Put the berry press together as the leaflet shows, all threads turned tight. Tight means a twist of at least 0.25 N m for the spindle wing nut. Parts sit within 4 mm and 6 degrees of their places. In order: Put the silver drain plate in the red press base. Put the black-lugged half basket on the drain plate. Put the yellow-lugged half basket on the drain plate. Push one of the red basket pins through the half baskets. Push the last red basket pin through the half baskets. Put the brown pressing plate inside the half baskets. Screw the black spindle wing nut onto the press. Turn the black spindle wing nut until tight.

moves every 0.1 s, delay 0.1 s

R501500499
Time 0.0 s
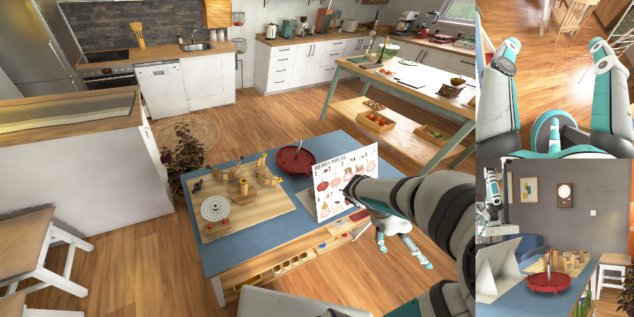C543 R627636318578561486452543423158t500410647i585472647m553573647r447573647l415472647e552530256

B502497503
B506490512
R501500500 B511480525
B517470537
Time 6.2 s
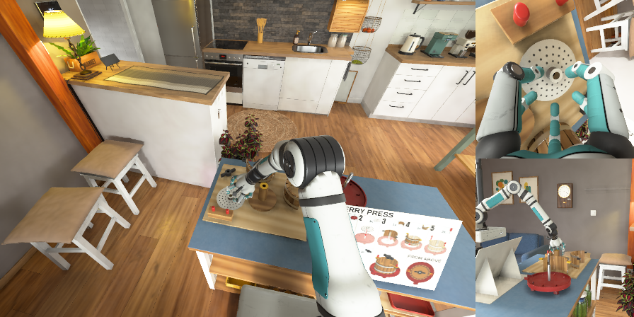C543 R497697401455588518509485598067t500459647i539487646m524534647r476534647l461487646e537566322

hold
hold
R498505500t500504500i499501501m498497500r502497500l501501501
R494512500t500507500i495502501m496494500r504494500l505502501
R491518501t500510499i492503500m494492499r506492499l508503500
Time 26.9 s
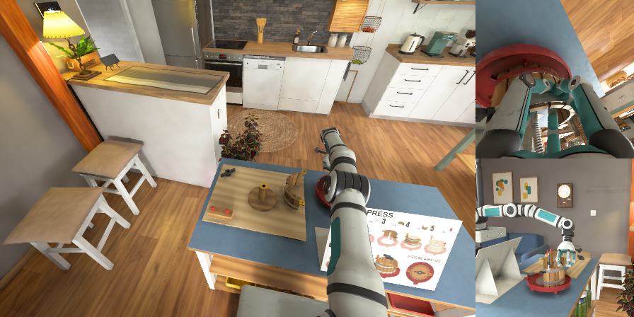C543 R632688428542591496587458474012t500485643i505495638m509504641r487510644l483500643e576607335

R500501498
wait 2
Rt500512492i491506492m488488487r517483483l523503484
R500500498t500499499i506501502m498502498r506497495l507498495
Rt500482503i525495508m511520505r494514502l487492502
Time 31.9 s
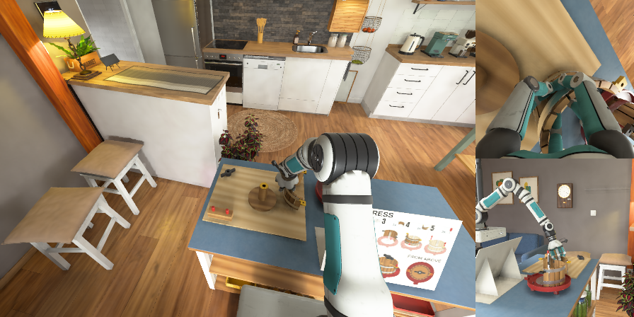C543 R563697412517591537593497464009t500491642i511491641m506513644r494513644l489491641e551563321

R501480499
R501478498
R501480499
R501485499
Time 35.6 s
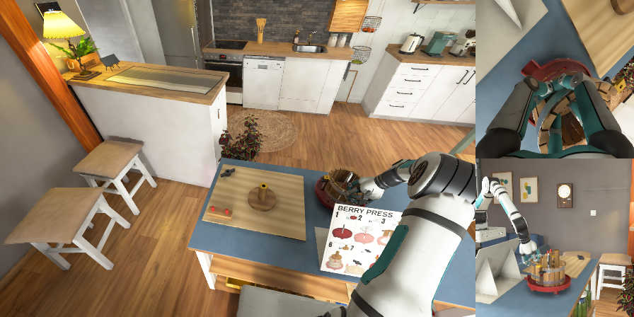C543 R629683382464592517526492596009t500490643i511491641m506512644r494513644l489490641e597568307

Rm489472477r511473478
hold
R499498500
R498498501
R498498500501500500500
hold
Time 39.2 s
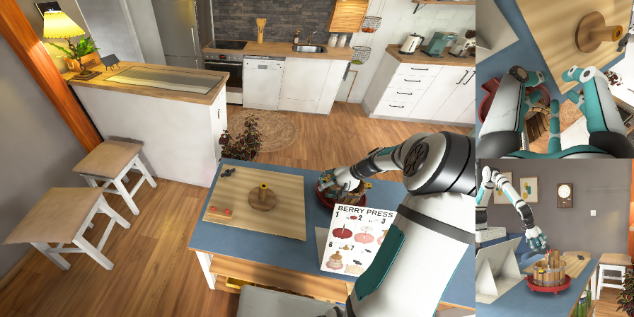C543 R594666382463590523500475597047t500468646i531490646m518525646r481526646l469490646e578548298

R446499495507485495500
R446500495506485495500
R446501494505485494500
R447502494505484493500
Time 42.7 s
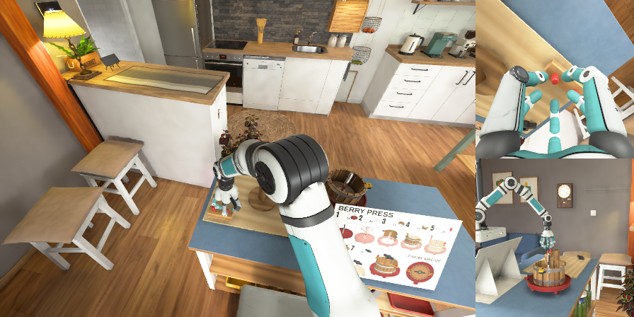C543 R487690375500600500410500544045t500470646i530490646m518525646r482525646l470490646e521557309

R501520499500501500500t500511500i490504500m493491500r507491500l511503500
R501511499t500511500i489504500m493491500r507491500l511504500
R501503499t500510500i489504500m494491500r506491500l511504500
Rt500505500i495501500m497496500r503496500l505502500
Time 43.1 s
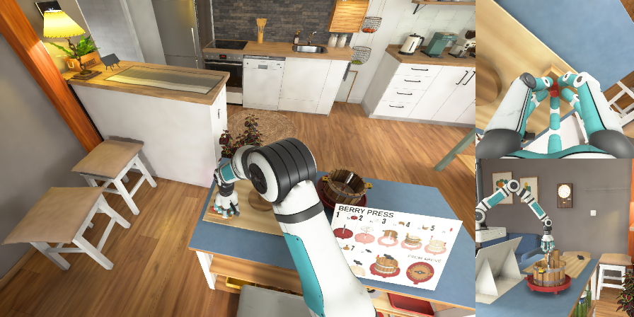C543 R487699374500600500410500544021t500483647i519494647m511515647r489515647l482494647e519562312

Rt500501500i495501500m499498500r500499500l505501500
Rt500505497i495502497m496494496r504494496l507502496
Rt500511493i486505491m490487490r510486490l515505490
Rt500516490i480507485m486481484r514481485l522507484
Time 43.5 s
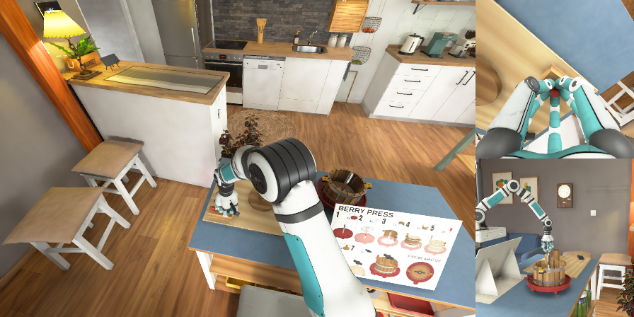C543 R487699375500600500410500544013t500486647i513496647m509512647r491512647l487496648e519562312

Ri480506486m486481485r514481485
Rt500516490i479507485m486480484r515480484l523507484
Rt500517489m485479483r515480483l523508483
hold
R501497499
R501491499
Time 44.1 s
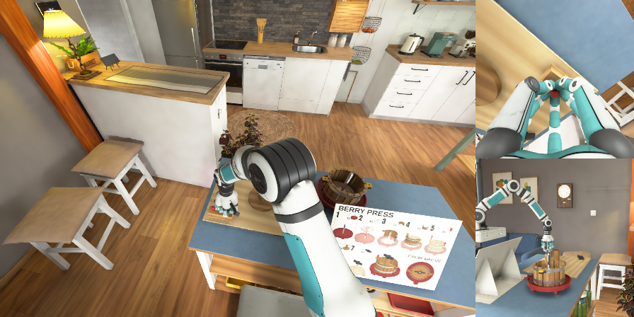C543 R487699374500600500410500544010t500488646i512496646m508511646r492511646l488496646e519562312

R501484499
R500478499
R500475499
R501478499
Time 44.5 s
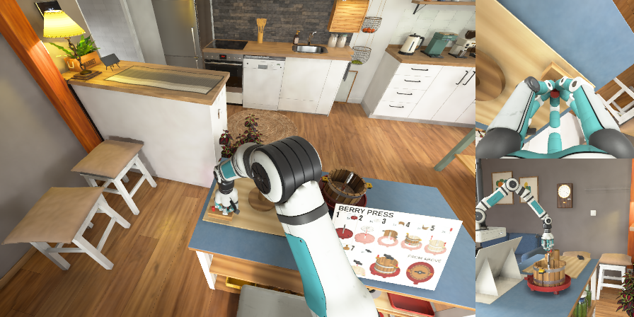C543 R487693375500600500410500544010t500488646i512496646m508511646r492511646l488496646e520559310

R501484499
R501491499
hold
hold
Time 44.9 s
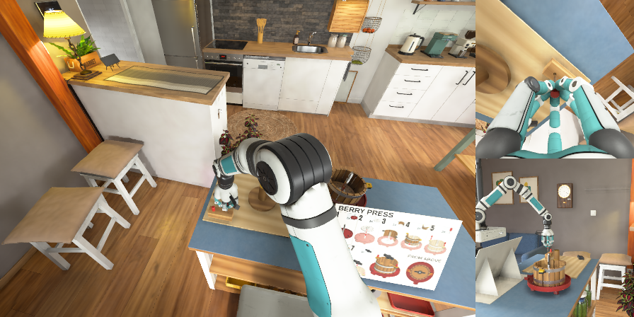C543 R487686375500600500410500544010t500488646i512496646m508511646r492511646l488496646e522555307

R508493498501501500500
R518487498504502500500
R533483501507505501500
R545484504509507501500
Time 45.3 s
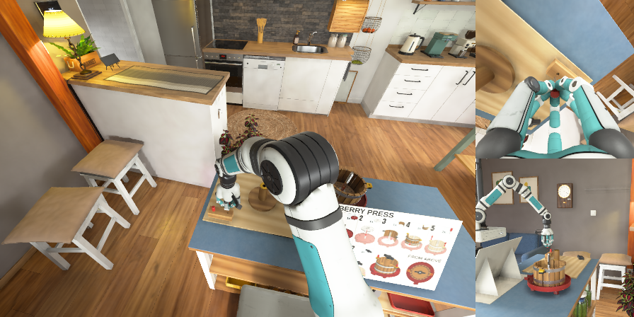C543 R490684374500600503411499546010t500488646i512496646m508511646r492511646l488496646e524553305

R551485508511509501500
R552487509512511501500
R553487510512512501500
R553488511511513502500
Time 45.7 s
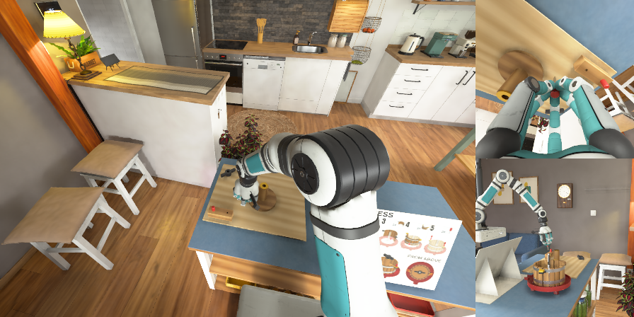C543 R510678378500598518418489556010t500488646i512496646m508511646r492511646l488496646e534545298

R553489512510514503500
R554489513509515504500
R554489514507515504500
R553490514504515504500
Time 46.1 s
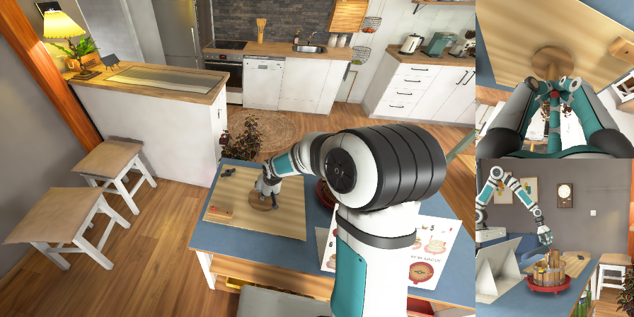C543 R533673385500595533432476569010t500488646i512496646m508511646r492511646l488496646e544541294

R553490515502515505500
R553490515499515505500
R553490516496515505500
R553490517494514505500
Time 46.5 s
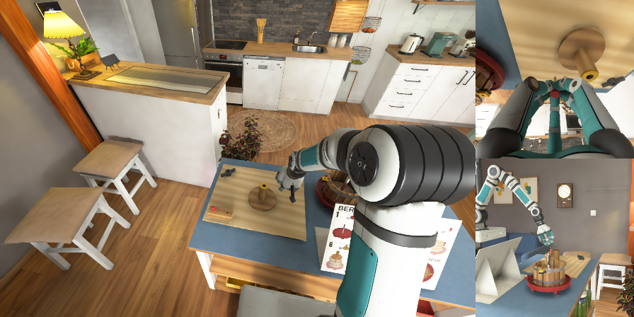C543 R556669391501594535451470582010t500488646i512496646m508511646r492511646l488496646e552541295

R553491518492514504500
R552492518491514503500
R552492519489513503500
R552493519488512502500
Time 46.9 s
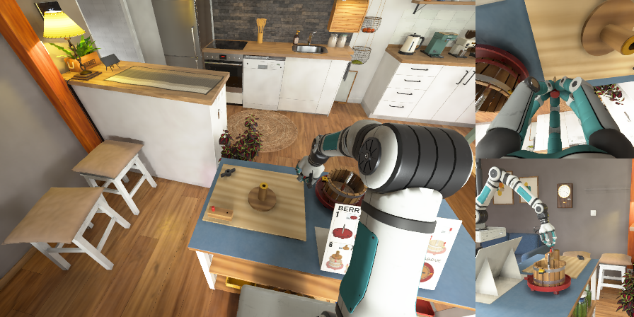C543 R578666399501597524472477593010t500488646i512496646m508511646r492511646l488496646e561547302

R550496519489511501500
R546499518490509501500
R539502515492507500500
R530505511494505500500
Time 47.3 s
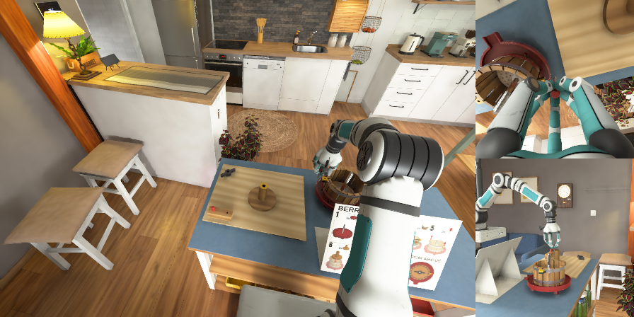C543 R600664407500600507488493599010t500488646i512496646m508511646r492511646l488496646e571560314

R520506507496503500500
R512505503
R506503501
Rm485479482l523509483
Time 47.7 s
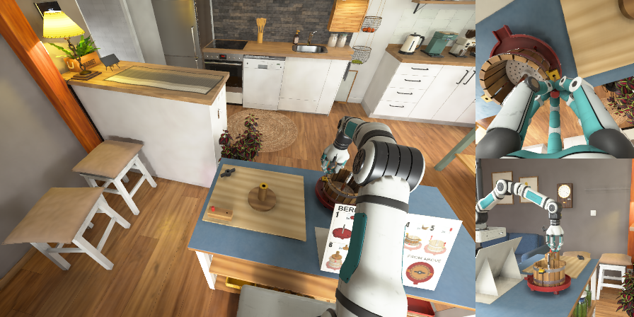C543 R609667411500600500493500600010t500488646i512496646m508511646r492511646l488496646e576570321

R500499499
hold
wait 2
R499499499
hold
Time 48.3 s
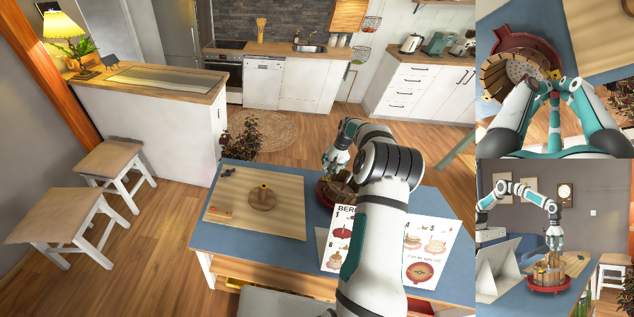C543 R610667411500600500493500600010t500488646i512496646m508511646r492511646l488496646e576570321

hold
R500499499
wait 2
R500502499
R500506499500501500500
R500508498
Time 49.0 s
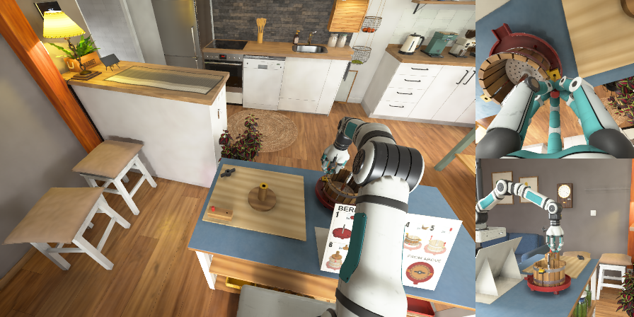C543 R610668411500600500493500600010t500488646i512496646m508511646r492511646l488496646e576570321

R500508498
R500508499
R500509499i480506486r516480482
R500510499
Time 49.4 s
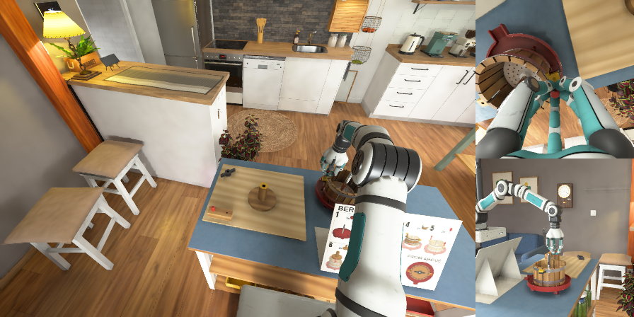C543 R609672411500600500494500600010t500488646i512496646m508511646r492511646l488496646e576571322

R500511499
R501511499
R501509499
R500505498
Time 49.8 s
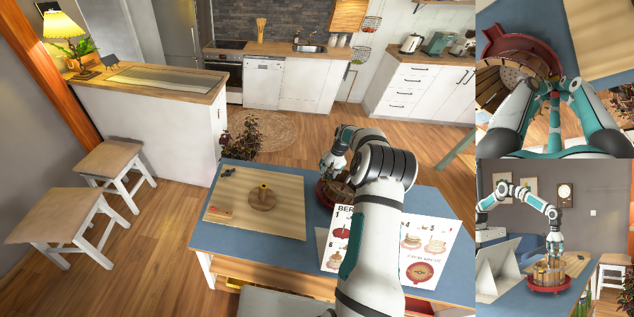C543 R610677411500600500494500600010t500488646i512496646m508511646r492511646l488496646e577574323

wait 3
R500500499t500509495i489504493m492489492r508489492l512505492
Rt500501500i499500500m500499500r500499500l501500500
Rt500499500i501500500m500501500r500501500l499500500
hold
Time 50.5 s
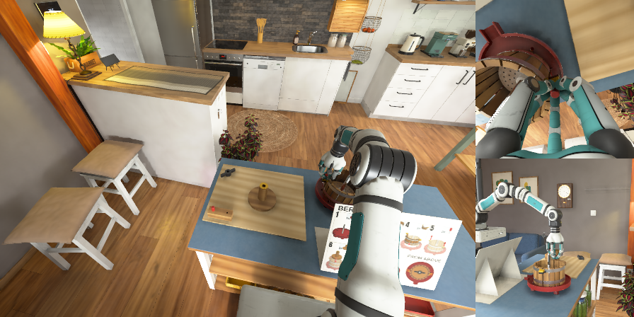C543 R610678411500600500494500600012t500487647i513496646m509512647r492512647l487496647e577574323

Rt500499499i500500499m500500499r500500499l500500499
Ri501500499m501500499r500500499l499500499
Rt500495499i504498499m503504499r497504499l495498499
R500497499t500490500i510497500m506508500r494508500l490497500
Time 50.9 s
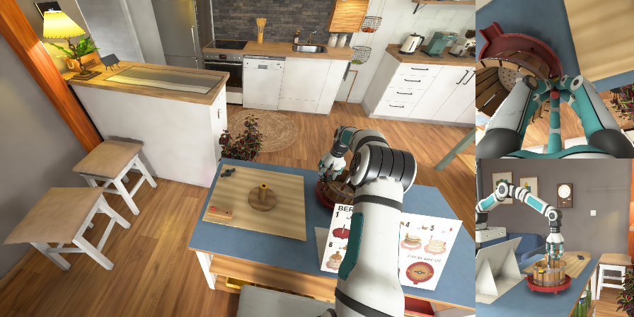C543 R610678411500600500494500600015t500485646i514495646m509513646r491513646l485496646e577574323

R500488499t500488501i512496501m507510501r492510501l489496501
R498479498t500488501i512496501m507510501r493509501l489496501
R484476494500499499500t500492501i509497501r495507501l492497501
R467479491502499499500t500495500r497504500
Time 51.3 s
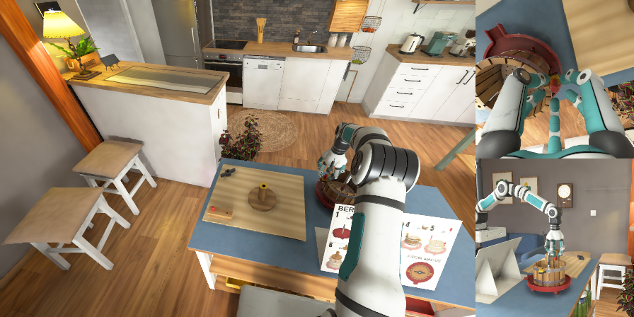C543 R608673410500600500494500600041t500471646i527491646m517523646r483523647l474492647e576572322

R454486488505497498500l497499500
R449493486508495496500
R447498485509493494500
R447501485510492494500
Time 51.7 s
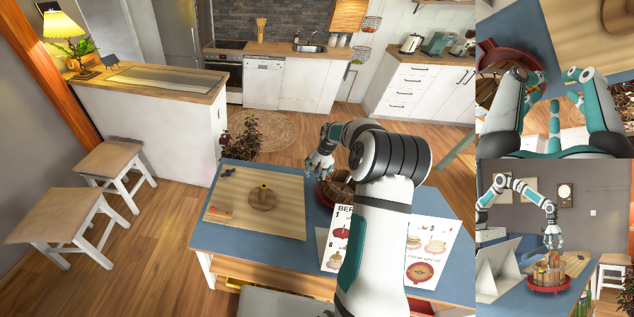C543 R589668406505599509488492599048t500468646i531490647m519525647r481526646l470490647e566558314

R447503485510491494500
R447503485510491493500
R447504486509491493500
R447505486507490494500
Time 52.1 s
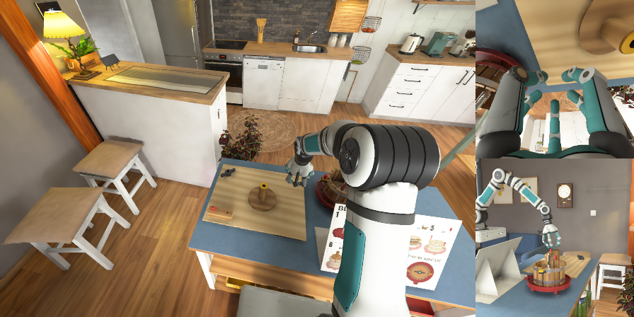C543 R566669401513596525473479594048t500468646i531490647m519525647r481526646l469490647e554548305

R448506485505489494500
R448506485504489494500
R448506486502489495500
R449506486500489496500
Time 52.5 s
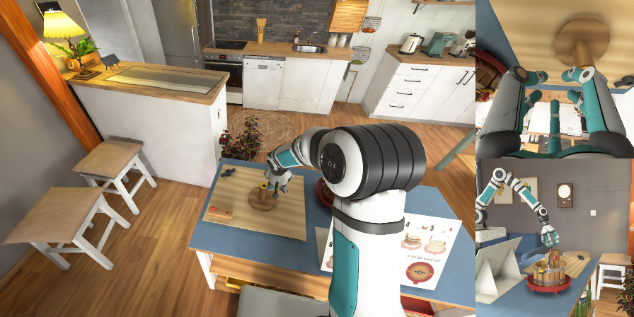C543 R543672395517592534456476587048t500468646i531490647m519525647r481526646l469490647e544544300

R449507486497489497500
R449507487495489498500
R449508487493489499500
R449508486491489500500
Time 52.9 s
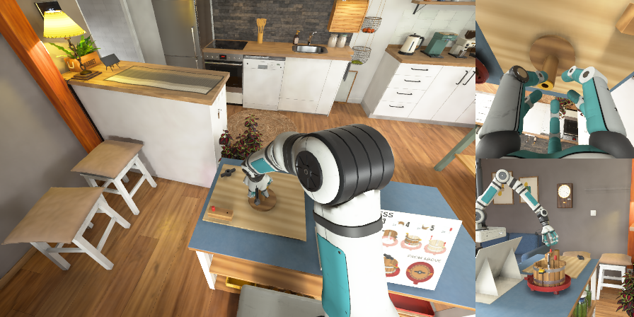C543 R520675390516593533442483579048t500468646i531490647m519525647r481526646l469490647e535545300

R449508487490490502500
R449509487489490503500
R450509488488490504500
R450510489488491505500
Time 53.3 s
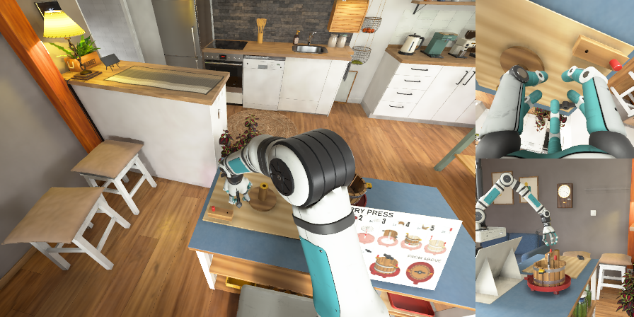C543 R498680384511597520430493571048t500468646i531490647m519525647r481526646l469490647e526550302

R452511489489493505500
R456511490490494505500
R464510492492495504500
R472509494494496504500
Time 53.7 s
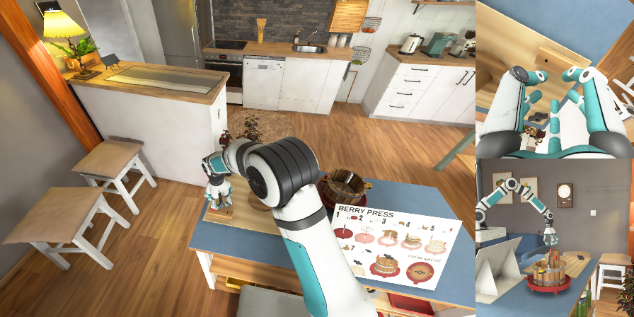C543 R477685379503600505423499564048t500468646i531490647m519525647r481526646l469490647e518558307

R482508496
R490506498498499502500
R495502499
hold
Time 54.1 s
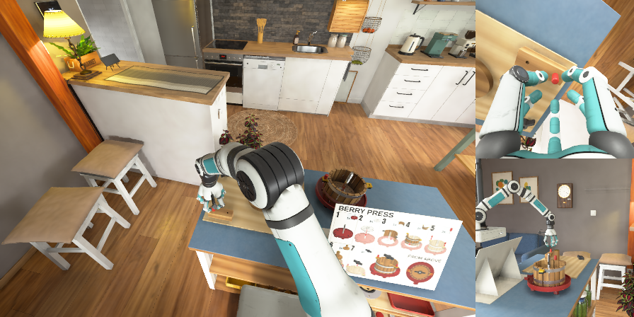C543 R470688378500600500421500562048t500468646i531490647m519525647r481526646l469490647e514563310

hold
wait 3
R502499499
hold
hold
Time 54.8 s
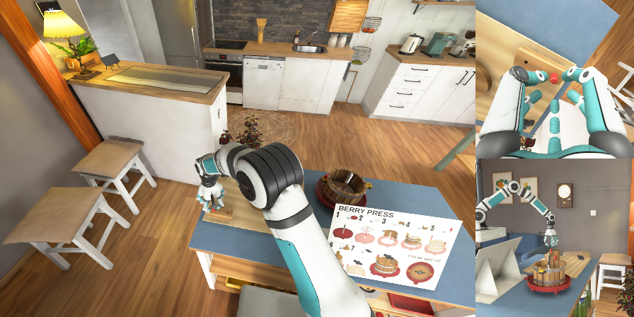C543 R470688378500600500421500562048t500468646i531490647m519525647r481526646l469490647e513563310

hold
R501509499t500503500i497501500m498497500r502497500l504501500
R501520499t500507500i493502500m496494500r504494500l507502500
R501524499t500509500i491503500m494492500r506492500l510503500
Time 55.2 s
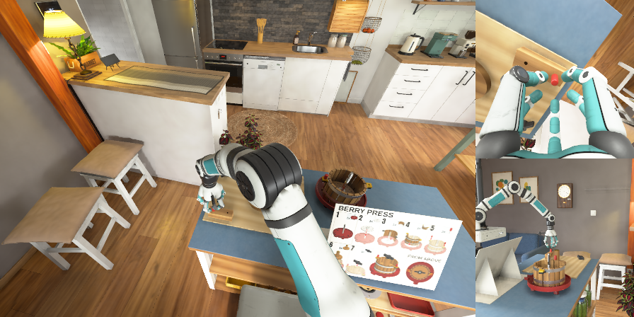C543 R470691378500600500421500562045t500470646i529490647m518524647r482525647l471491647e513564311

R500520499t500510500i489504500m493491500r506491500l511504500
R501512499t500511500i489504500m493491500r507491500l511504500
Rt500511500i488504500m493491500r507490500l511504500
Rt500503498i495502497m497495497r503496497l506502497
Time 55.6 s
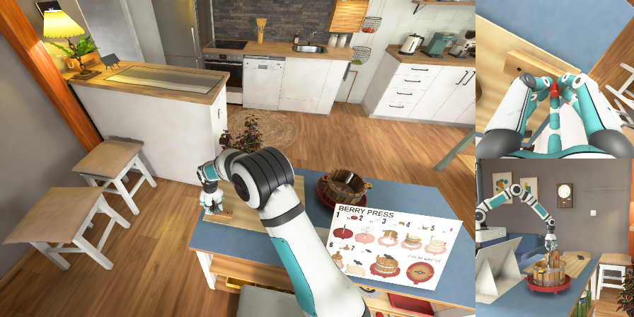C543 R470699378500600500421500562020t500483647i518495647m510514647r489515647l483495647e511568313

Rt500509495i487504492m491488492r508489492l514504492
Rt500514492i480506487m487482486r512483487l521507486
Rt500517491i477507485m485480484r514481486l524508484
hold
Rr513482485
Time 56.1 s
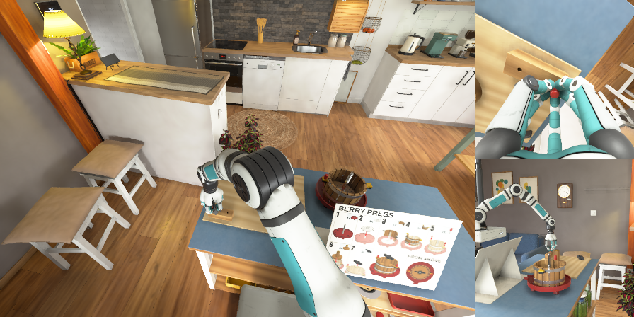C543 R470699378500600500421500562010t500487645i512496645m508510646r492510645l488496646e511569313

hold
R500497499
R500491499
R501484499
R501478499
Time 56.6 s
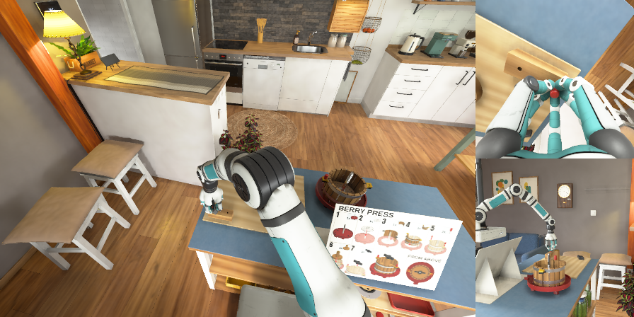C543 R470698378500600500421500562010t500487645i512496645m508510646r493510645l488496646e512568313

R501475499
R501478498
R501483499
R501491499
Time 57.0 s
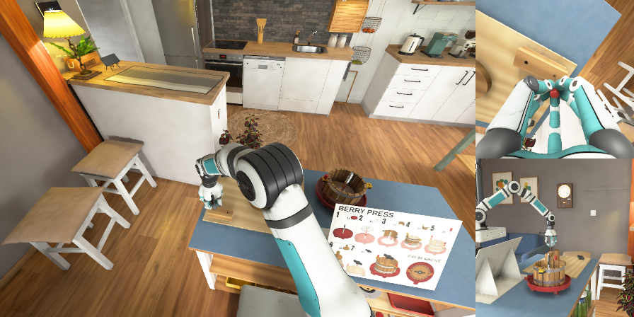C543 R470688378500600500421500562010t500487645i512496645m508510646r493510645l488496646e513563310

hold
R500499499
hold
hold
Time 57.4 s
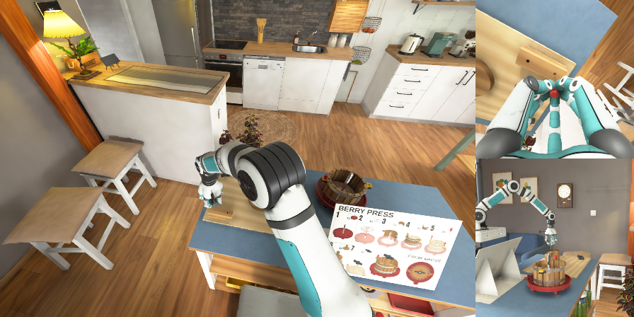C543 R470686378500600500421500562010t500487645i512496645m508510646r493510645l488496646e514562309

hold
R509494498501501500500
R519488498503502500500
R532484500505504501500t500516489l523507483
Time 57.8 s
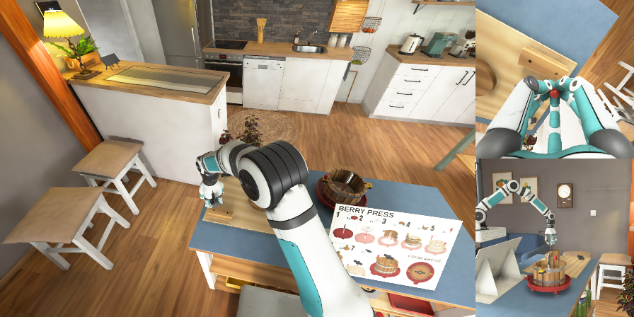C543 R472685378500600501422500563010t500487645i512496645m508510646r493510645l488496646e515561309

R543483501507506502500
R550484502508507502500
R552485502509508502500
R553487503509510502500
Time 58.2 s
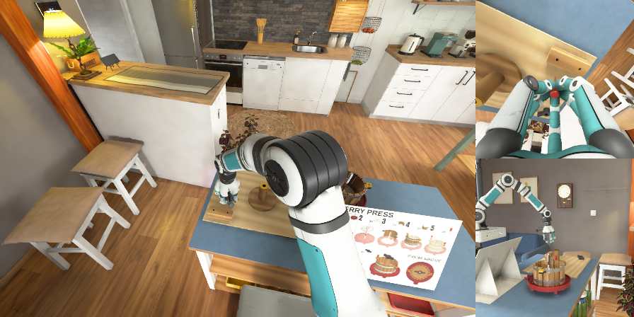C543 R490679380498599512428490569010t500487645i512496645m508510646r493510645l488496646e524551303

R554488503510510503500
R554489503509511503500
R554489503508512504500
R553489504508512504500
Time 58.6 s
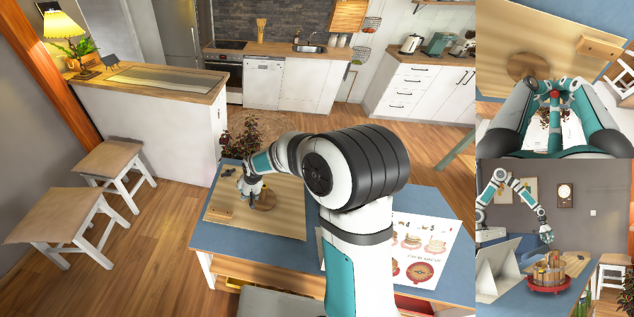C543 R513674382496597525441477577010t500487645i512496645m508510646r493510645l488496646e536543296

R553489504507512504500t500516490i479507486r512482486
R554490504506512505500
R554490504505512505500
R554491504503513505500
